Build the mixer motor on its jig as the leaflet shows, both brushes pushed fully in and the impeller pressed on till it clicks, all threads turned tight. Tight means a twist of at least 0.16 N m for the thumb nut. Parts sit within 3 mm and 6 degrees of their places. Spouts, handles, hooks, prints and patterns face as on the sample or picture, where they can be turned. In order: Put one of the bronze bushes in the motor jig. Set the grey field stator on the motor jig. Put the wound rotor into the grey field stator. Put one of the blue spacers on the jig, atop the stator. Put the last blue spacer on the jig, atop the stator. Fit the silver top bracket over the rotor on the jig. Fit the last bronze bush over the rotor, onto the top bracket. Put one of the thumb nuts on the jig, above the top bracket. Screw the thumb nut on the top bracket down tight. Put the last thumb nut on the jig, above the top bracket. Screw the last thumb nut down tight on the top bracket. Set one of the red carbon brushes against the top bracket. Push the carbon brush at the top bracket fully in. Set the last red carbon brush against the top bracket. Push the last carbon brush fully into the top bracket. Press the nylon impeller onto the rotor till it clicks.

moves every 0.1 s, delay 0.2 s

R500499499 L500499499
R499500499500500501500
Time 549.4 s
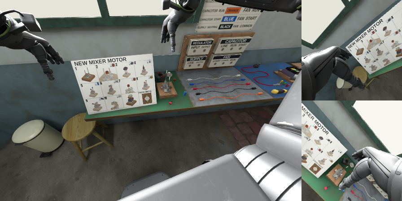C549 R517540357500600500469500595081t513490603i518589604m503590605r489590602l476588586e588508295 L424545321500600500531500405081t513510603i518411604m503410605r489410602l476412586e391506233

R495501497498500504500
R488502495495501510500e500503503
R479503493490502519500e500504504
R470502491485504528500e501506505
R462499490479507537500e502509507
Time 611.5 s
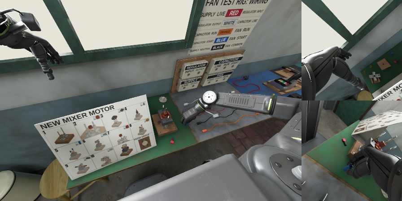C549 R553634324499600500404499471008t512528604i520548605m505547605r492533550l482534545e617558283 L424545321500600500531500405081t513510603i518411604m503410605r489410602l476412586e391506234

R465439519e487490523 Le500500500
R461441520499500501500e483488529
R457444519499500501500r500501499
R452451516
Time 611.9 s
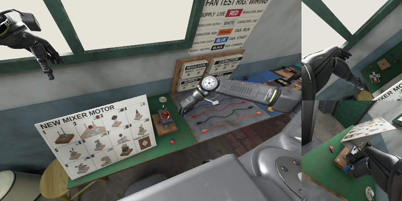C549 R543615330498600498405497470007t512528604i520548606m506547605r492534548l482535543e614556289 L423545321500600500531500405081t513510603i518411604m503410605r489410602l476412586e391505234

R446461513500499500500
R448474508
R457488504
R471500502500500500500r500501499
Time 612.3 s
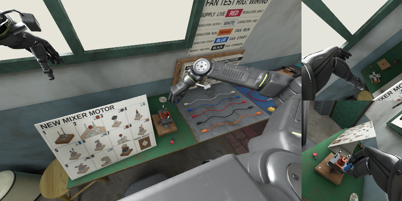C549 R527600335497600498405497470007t512528604i520548606m506547605r492535548l482535543e605552300 L423545321500600500531500405081t513510603i518411604m503410605r489410602l476412586e391505233

R485510500e488499511
R494512499
R498509499
hold
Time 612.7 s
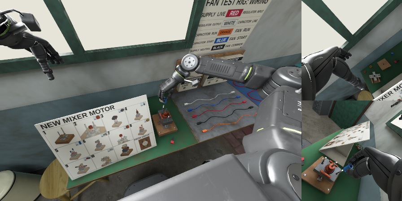C549 R518600336498600497405497469007t512528604i520548606m506547605r492536547l482535543e601551305 L424545321500600500531500405081t513510603i518411604m503410605r489410602l476412586e391505233

R500501499
hold
hold
R500500499
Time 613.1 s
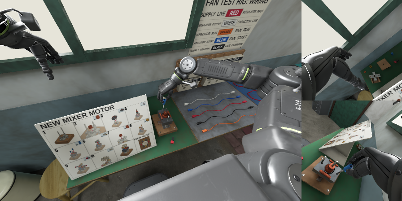C549 R518602336498600497405497470007t512528604i520548606m506547605r492536547l482535543e600551305 L424545321500600500531500405081t513510603i518411604m503410605r489410602l476412586e391505233

R500502498
R500504498
R500506498
R500506499
R500507499
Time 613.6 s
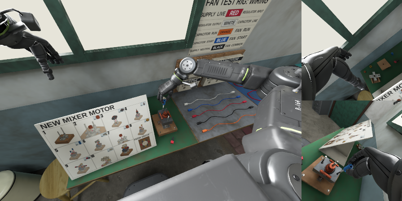C549 R518603336498600497405497469007t512528604i520548606m506547605r492536547l482535543e600552305 L424545321500600500531500405081t513510603i518411604m503410605r489410602l476412586e391505233

R500507499t503512496
R500507499
R500506499
R500506499
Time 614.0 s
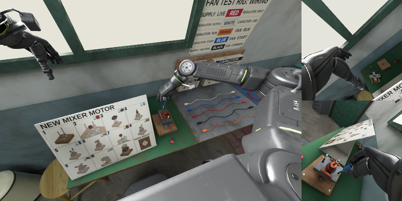C549 R518605336498600497405497470007t513528604i520548606m506547605r492536547l482535543e600553305 L424545321500600500531500405081t513510603i518411604m503410605r489410602l476412586e391505233

R500506499
R500506499
R500507499
R500507499
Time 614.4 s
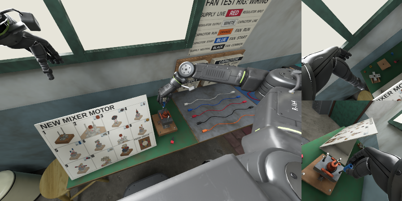C549 R518608336498600497405497470007t513528604i520549606m506547605r492536547l482535543e600553305 L424545321500600500531500405081t513510603i518411604m503410605r489410602l476412586e391505233

R500507499
R500506499
R500506499
R500506499
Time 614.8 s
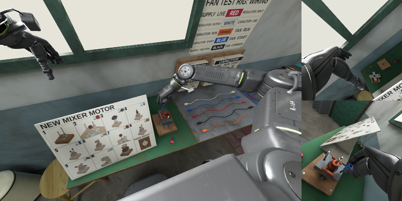C549 R518610336498600497405497470007t513528604i520549606m506547605r492536547l482535543e600554305 L424545321500600500531500405081t513510603i518411604m503410605r489410602l476412586e391505233

R500507498
R500507498
R500506499
R500506499
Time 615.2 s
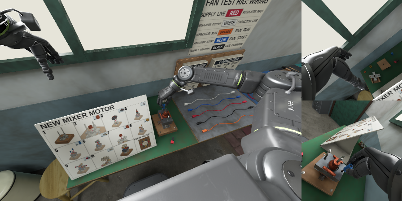C549 R518612336498600497405497470007t513528604i520549606m506547605r492536547l482535543e600555306 L424545321500600500531500405081t513510603i518411604m503410605r489410602l476412586e391505233

R500506499
R500507499
R500507499t501511497i498492497
R500507499
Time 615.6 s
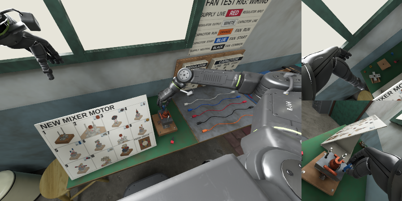C549 R518615336498600497405497470007t513528604i520549606m506547605r492536547l482535543e600556306 L424545321500600500531500405081t513510603i518411604m503410605r489410602l476412586e391505233

R500506499
R500506499
hold
hold
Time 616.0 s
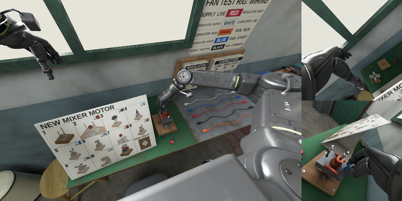C549 R518617336498600497405497470007t512528604i520548606m506547605r492536547l482535543e599557306 L424545321500600500531500405081t513510603i518411604m503410605r489410602l476412586e391505233

R500501499
hold
hold
hold
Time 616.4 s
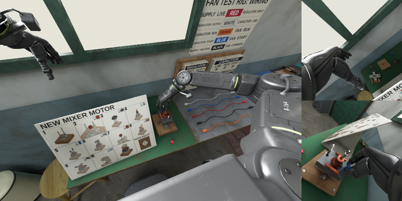C549 R518618336498600497405497470008t512528604i521548606m506548605r492536547l482535543e599557306 L423545321500600500531500405081t513510603i518411604m503410605r489410602l476412586e391505233

Rt502509497i499494498m500497499
Rt501503499i500498499m500499499
Rt500499500i500501500m500501500
Rt500499500i500501500m500501500
Rt500498500i499502500m500502500
Rt500498500i499503500m500503500
Rt500494500i500508500m500507500r500499501l500500501
Rt500496500r500498503
Rt500498500i500504500r500499505l500498504
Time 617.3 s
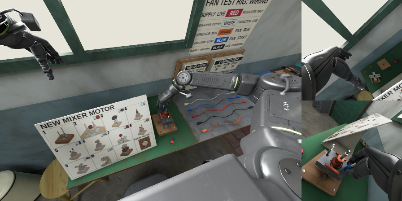C549 R518618336498600497405497470014t512525604i520552606m506551605r492536547l482535543e599557306 L424545321500600500531500405081t513510603i518411604m503410605r489410602l476412586e391505233

Rm500502500l500499503
R500498498r500500502l501499505
R500494498r500500503
R500487499l501499503
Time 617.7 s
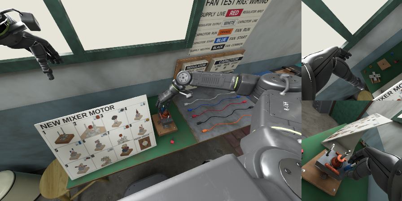C549 R518618336498600497405497470022t512522604i520557606m506556605r492534551l482534546e599557306 L424545321500600500531500405081t513510603i518411604m503410605r489410602l476412586e391505233

R500476499l500500501e501490500
R499467499r500500502l500500501e501486498
R499461499
R499462500t500498500i500502499m500503500
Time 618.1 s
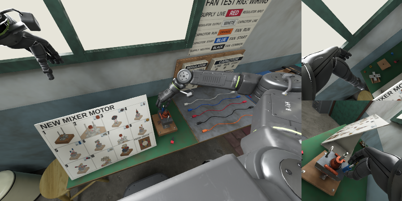C549 R518613336498600497405497470022t512522604i520557606m506556605r492534554l482533549e600555305 L424545321500600500531500405081t513510603i518411604m503410605r489410602l476412586e391505233

R494472503500501500500
R486485508501502500500i500502500
R474502516502504501500
R463513524503505501500
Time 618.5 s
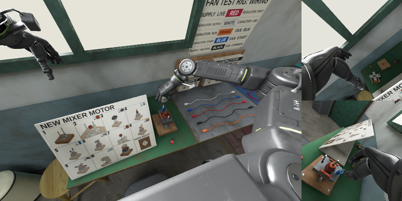C549 R517602337498600498405497470026t512520604i520558605m506559605r492534555l482533550e599551306 L424545321500600500531500405081t513510603i518411604m503410605r489410602l476412586e391505233

R455522529505507502500
R450527532506509502500e456508528
R447530533507510502500e454507526
R446531533508511501500
